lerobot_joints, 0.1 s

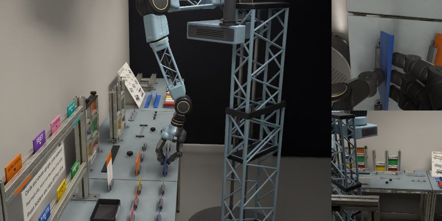R joints -82 86 12 111 38 -37 3, 67 466 848, 19 19 -96, 70 66 27, 4, tips 0 -15 177, 30 13 178, 0 12 179, -30 11 179. Torso joints 926. Base. Camera -1246 1716 1621, 70 -66 -28, -69 -73 1
{"j1.pos": -82.0, "j2.pos": 86.1, "j3.pos": 12.3, "j4.pos": 111.2, "j5.pos": 38.3, "j6.pos": -36.6, "j7.pos": 3.0, "grip.pos": 2, "thumb_x.pos": 0.0, "thumb_y.pos": -14.9, "thumb_z.pos": 176.8, "index_x.pos": 30.3, "index_y.pos": 13.2, "index_z.pos": 178.1, "middle_x.pos": 0.0, "middle_y.pos": 12.1, "middle_z.pos": 178.6, "ring_x.pos": -30.3, "ring_y.pos": 11.4, "ring_z.pos": 179.1, "t1.pos": 925.6, "forward.pos": 0.0, "left.pos": 0.0, "turn_left.pos": 0.0}

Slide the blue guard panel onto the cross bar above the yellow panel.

{"j1.pos": -81.9, "j2.pos": 86.1, "j3.pos": 12.3, "j4.pos": 111.3, "j5.pos": 38.3, "j6.pos": -36.6, "j7.pos": 3.0, "grip.pos": 0, "thumb_x.pos": 0.0, "thumb_y.pos": -4.3, "thumb_z.pos": 171.2, "index_x.pos": 30.3, "index_y.pos": 8.5, "index_z.pos": 176.1, "middle_x.pos": 0.0, "middle_y.pos": 7.0, "middle_z.pos": 176.0, "ring_x.pos": -30.3, "ring_y.pos": 5.8, "ring_z.pos": 176.0, "t1.pos": 925.6, "forward.pos": 0.0, "left.pos": 0.0, "turn_left.pos": 0.0}
